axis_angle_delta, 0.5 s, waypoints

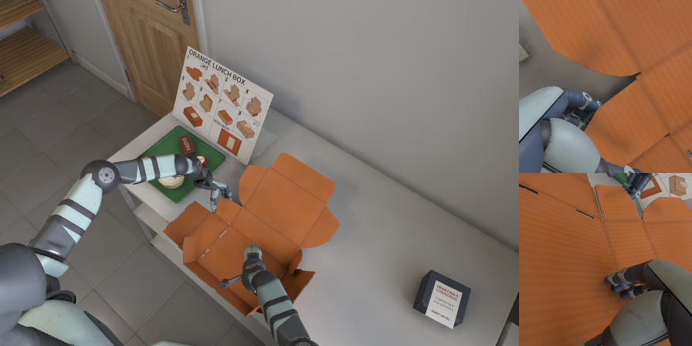R 521 -22 13, 3 3 -100, 75 66 4, 81, tips 13 -10 104, 18 88 105, 4 89 105, -11 90 103. L 610 184 42, -37 -42 -83, -91 -1 41, 60, tips 13 -3 105, 17 -76 105, 3 -76 105, -10 -76 102. Base. Camera 199 -331 1166, 44 37 -82, 64 -77 0

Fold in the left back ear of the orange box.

right position: -0.2 -0.1 -1.1; rotation: -0.51 0.85 -0.15 0.8; gripper: 7.1; thumb: 0.2 1.6 0.4; index: 0.0 0.1 0.0; middle: -0.1 -0.8 0.1; ring: 0.0 0.0 0.0
left position: -3.8 -3.7 4.9; rotation: -0.85 -0.52 -0.09 23.5; gripper: 6.0; thumb: 0.0 0.0 0.0; index: 0.0 0.1 0.0; middle: 0.0 0.0 0.0; ring: 0.0 0.0 0.0
base: 0.0 0.0 0.0
